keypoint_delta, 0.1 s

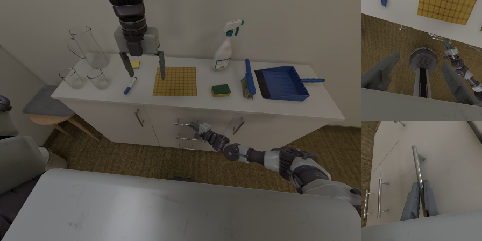R 60 699 394, -65 33 69, 4 -88 47, 12. L -119 304 376, 0 100 0, 100 0 -9, 104. Camera 779, 0 86 51, 100 0 0

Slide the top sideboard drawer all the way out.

R495499450501490504500510493 L500499498500500500500500500
